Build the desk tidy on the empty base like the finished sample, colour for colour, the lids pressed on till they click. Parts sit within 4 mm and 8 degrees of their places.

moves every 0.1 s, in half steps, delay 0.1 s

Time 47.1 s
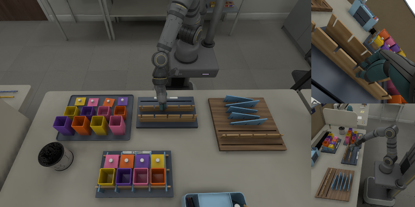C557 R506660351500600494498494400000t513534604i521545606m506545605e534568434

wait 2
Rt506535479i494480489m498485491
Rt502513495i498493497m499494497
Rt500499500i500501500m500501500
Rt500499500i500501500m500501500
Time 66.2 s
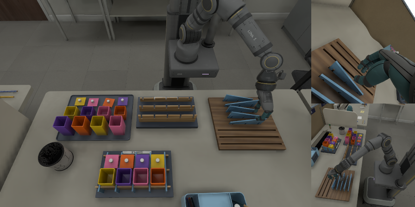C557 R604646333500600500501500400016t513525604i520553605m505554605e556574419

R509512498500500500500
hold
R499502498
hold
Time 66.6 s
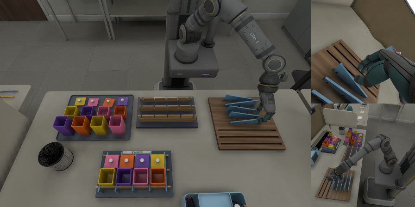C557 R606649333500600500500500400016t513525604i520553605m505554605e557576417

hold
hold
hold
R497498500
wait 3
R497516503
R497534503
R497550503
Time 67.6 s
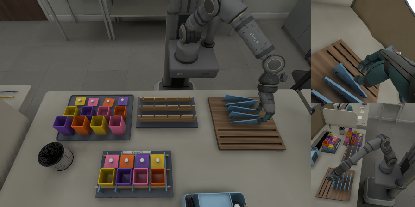C557 R606650333500600500500500400016t513525604i520553605m505554605e558576417

R498554501500502500500
R498550501
R498540501
R499522498
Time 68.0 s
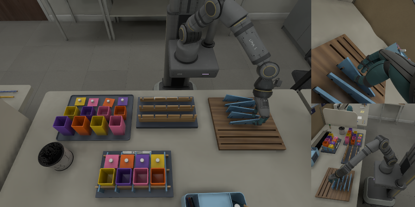C557 R606659334500600500500500400016t513525604i520553605m505554605e560578415

R499510498
hold
hold
hold
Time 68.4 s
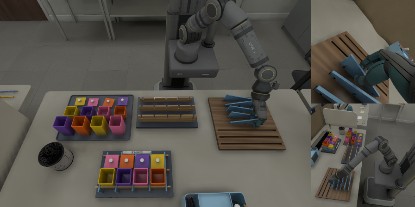C557 R606661333500600500500500400016t513525604i520553605m505554605e560578414

Rt500504500i500496500m500495500
hold
Rt500504500i500496500m500495500
Rt500503500i500496500m500495500
Rt500503500i500496500m500495500
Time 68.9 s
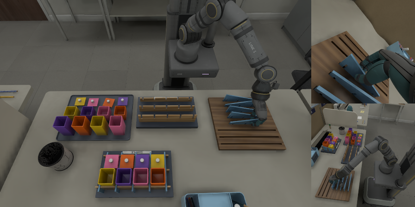C557 R606661333500600500500500400007t513529604i520549605m505548605e560578414

Rt500503500i500495500m500495500
Rt500504500i500495500m500497500
Rt499500500i500497500m500499499
Rt502517494i498493497m499491495
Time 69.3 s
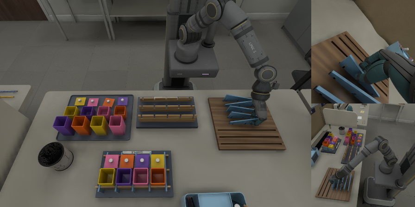C557 R606661333500600500500500400002t513530605i520545606m505545606e560578414

Rt504532482i496486492m498484490
Rt507541471i495480488m498479486
hold
R498484501t506539472m497478485
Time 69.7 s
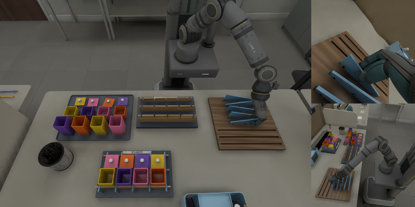C557 R606661333500600500500500400000t513533604i521544605m506544605e560578414

R496458501i494479488
R480436502500504500500
R453428504500508500500
R423438506500518500500
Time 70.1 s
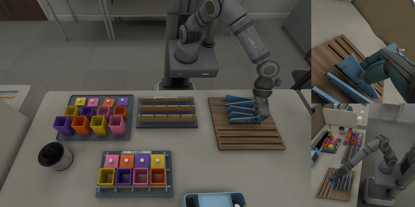C557 R603652334500600500498499400000t513534603i520544605m505544605e557575418

R403454508501528502500
R390470509500538503500
R386478510500544503500
R382482511498546501500
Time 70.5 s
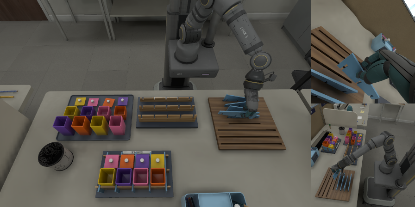C557 R585646335499600499478499403000t513534603i520545605m505544605e553570425

R382484511498548501500
R380484509498548504500
R380484509498548504500
R380484509500548503500
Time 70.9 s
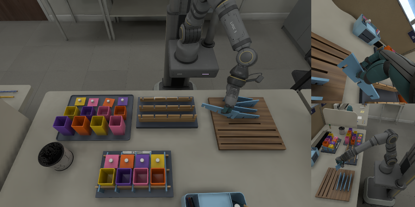C557 R565643337498600499451498413000t513534603i520545605m505544605e550568430

R380484509500548503500
R382484511500548503500
R382484511498548504500
R383484510498548504500
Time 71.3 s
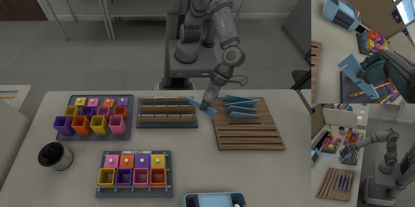C557 R547641339497600499430497428000t513534603i520545605m505544605e548568432

R382484508498548504500
R380484509500548503500
R380484509498548501500
R382486511498548501500
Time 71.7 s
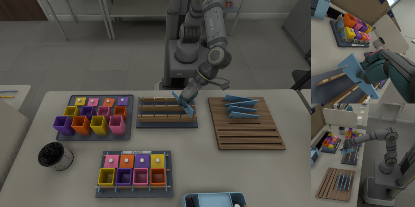C557 R523638341495600500411495455000t513534603i520545605m505544605e545568430

R383486510498546504500
R382484511498546504500
R380484509498546504500
R380488509500542503500
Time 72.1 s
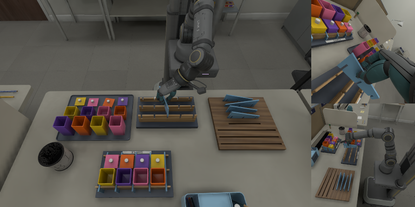C557 R502635343493600500402493482000t513534603i520545605m505544605e543570425

R380496509500534503500t507538474i494478487
R396506509498524501500
R426520507e473514481
R459530504
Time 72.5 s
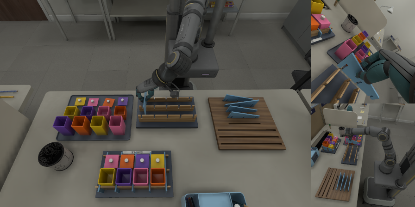C557 R484636345493600501400493498000t514534603i520544605m505544605e538573420

R483532502
R494524500
R499514498
hold
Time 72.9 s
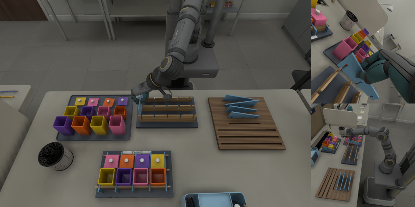C557 R482640345493600501400493499000t514534603i520544605m505544605e537574419

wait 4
R502500499
hold
hold
hold
R500500500
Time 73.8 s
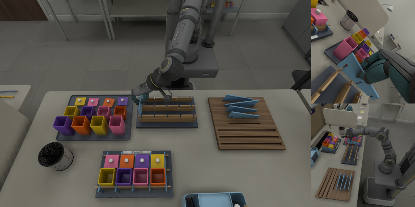C557 R482641345492600501400492498000t514534603i520544605m505544605e537574419

R501504502500500503500
R501508502501498504500
R504512502500496506500
R501514502
R501514502
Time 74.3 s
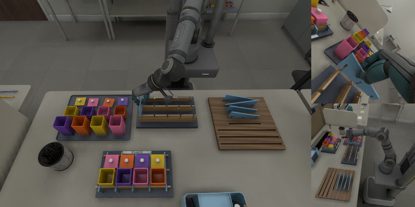C557 R482642345490599501401490497000t514534603i520544605m505544605e537574419

R498514501
R499514498
R499512498
R500512500
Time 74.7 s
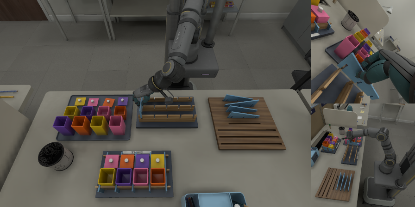C557 R482645345490599501401490497000t514534603i520544605m505544605e537574418

R500512500
R500514500
R500514500
R500514500
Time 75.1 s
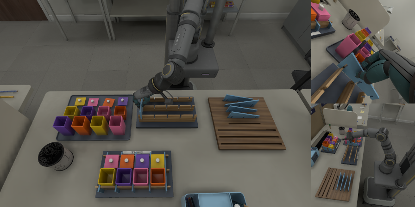C557 R482647345490599501401490497000t514534603i520544605m505544605e537575418

R500514500
R500514500
R500514500
R500514500
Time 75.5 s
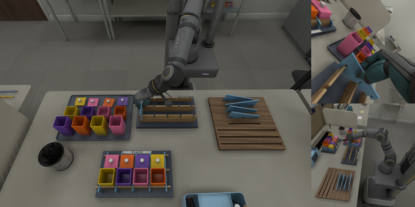C557 R483650345490599501401490497000t514534603i520544605m505544605e537575417

R499514498
R497514500t506537474i494477486
R497514500
R500514500
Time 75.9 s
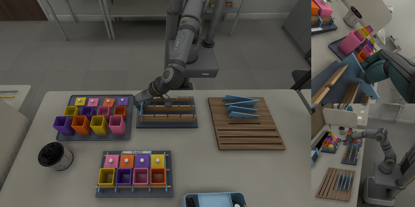C557 R482652345490599501401490497000t514533603i520544605m505544605e537576416

R500512500
R500512500
R500514500
R500514500
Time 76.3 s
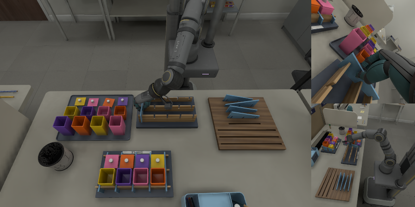C557 R482654345490599501401490497000t513533603i520544605m505544605e537576415

R500514500
R498516501
R500518503
R500516500
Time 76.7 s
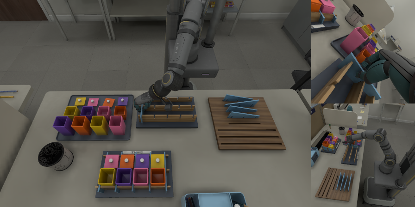C557 R482657345490599501401490497000t513534603i520544605m505544605e537577414

R500508500
hold
hold
Rt503528485i496483492m498483490
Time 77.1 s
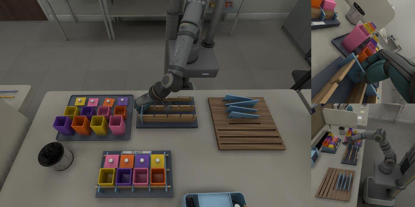C557 R482658345490599501401490497000t513533603i520545605m505544606e537577414

Rt501509497i499495498m499495498
Rt500499500i500501500m500501500
Rt500499500i500501500
Rt500499499i500502499m500502499
Rt500498499i500502499m500502499
Rt500494500i500506500m500508500
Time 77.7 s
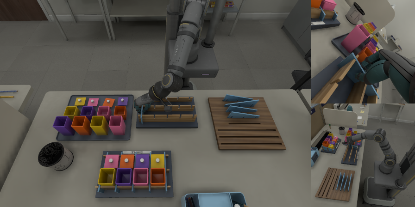C557 R482658345490599501401490497003t513531604i520547605m505546606e537577414

Rt500493501i500507501m500508500
Rt500496501i500505500m500505500
Ri500502500
R500494500
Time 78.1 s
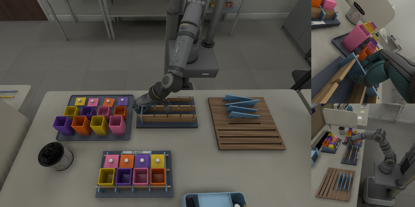C557 R482658345490599501401490497016t513525604i520553605m505554605e537577413

R500470500
R504444499500496500500
R517426498500486500500
R538426498502476499500
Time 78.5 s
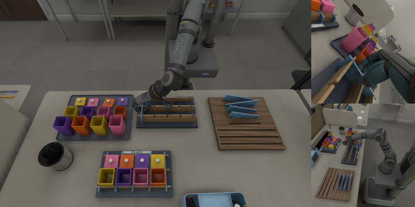C557 R483654345490599501401490496016t513525604i520554605m505554605e537576415

R572442498503464497500
R602462498503458497500
R622484496503452497500
R628494497503452497500
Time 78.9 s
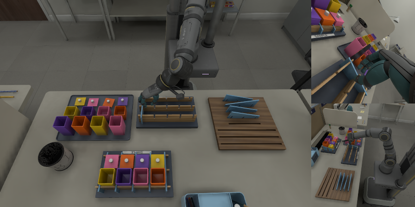C557 R493644345491600500403491478016t513525604i520554605m505554605e540571424

R631502497503450497500
R631502497503450497500
R631504497503450495500
R631502497503452495500
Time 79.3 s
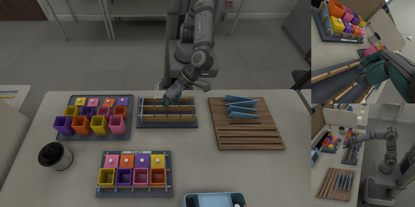C557 R519643344492600498416492446016t513525604i520554605m505554605e545567434

R629502495503452495500
R629502495503450497500
R629504495503450497500
R632504496502450496500
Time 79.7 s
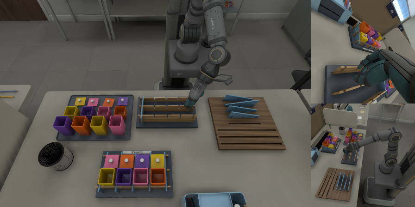C557 R542644343494600498435495424016t513525604i520554605m505554605e547566437

R632502496503452495500
R629502495503450495500
R629502495505450496500
R629504495503450497500
